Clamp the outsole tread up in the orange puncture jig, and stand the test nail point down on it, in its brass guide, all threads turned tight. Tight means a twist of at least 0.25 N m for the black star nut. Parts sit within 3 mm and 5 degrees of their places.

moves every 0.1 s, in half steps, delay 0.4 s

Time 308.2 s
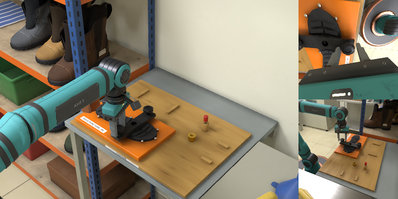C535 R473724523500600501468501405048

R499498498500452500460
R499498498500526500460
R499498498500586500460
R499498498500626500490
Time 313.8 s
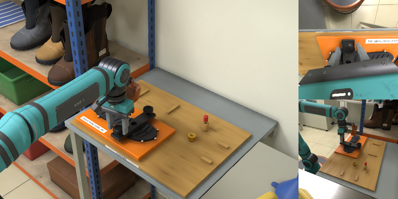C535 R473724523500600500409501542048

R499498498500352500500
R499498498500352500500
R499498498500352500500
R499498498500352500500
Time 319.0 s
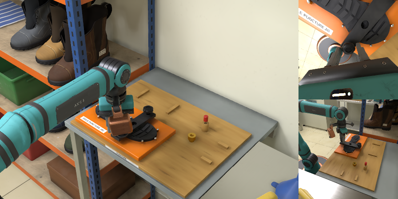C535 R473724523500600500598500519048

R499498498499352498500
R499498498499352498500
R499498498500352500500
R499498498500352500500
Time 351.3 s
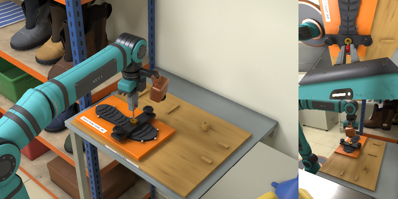C535 R486711537500600500548500588014

R499510498
R499516498
R499520498
R499526498
R499526498
R499524498
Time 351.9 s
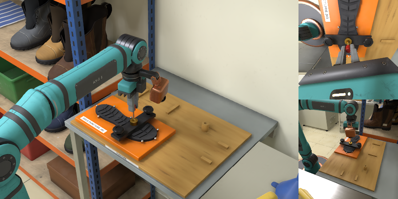C535 R486712537500600500548500588014

R499518498
R499510498
hold
hold
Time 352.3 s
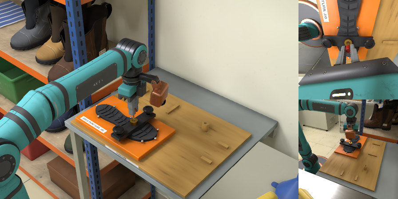C535 R486716537500600500548500588014

hold
R499498498500500500514
hold
hold
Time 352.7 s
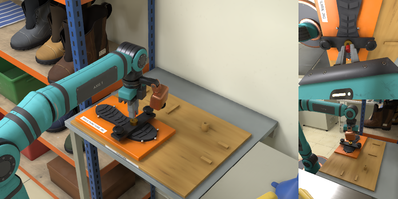C535 R486719537500600500548500588014

hold
R499488498
R499472498
R497444495500500500540
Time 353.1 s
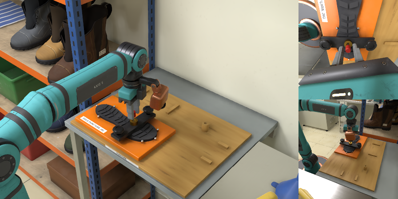C535 R486719537500600500548500588028

R494414492500500500540
R487396482500500500540
R476390466502500499540
R469402456500500500534
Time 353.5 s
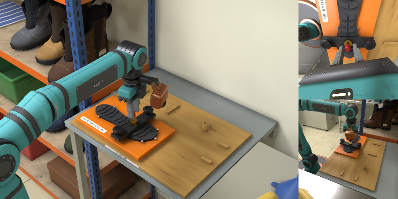C535 R486717537500600500548500588028

R469424456
R475452469500500500500
R484474482
hold
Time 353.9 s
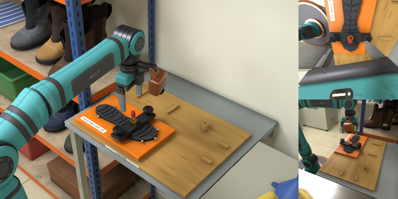C535 R484701534500600500548500588108

hold
R499498498
hold
hold
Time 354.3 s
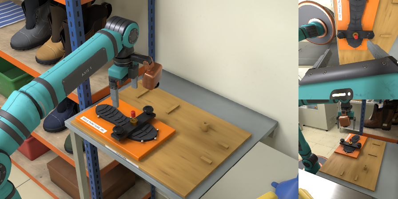C535 R480693529500600500548499588110

hold
hold
hold
hold
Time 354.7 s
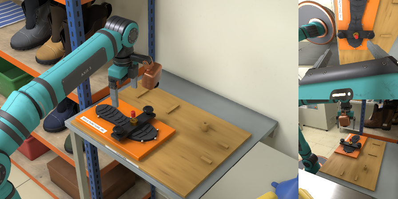C535 R480693529500600500548500588110

hold
hold
hold
hold
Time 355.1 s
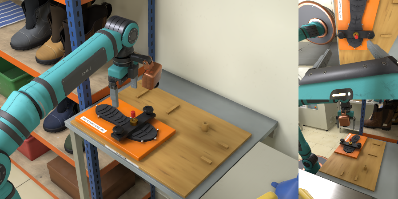C535 R480693529500600500548500588110

done
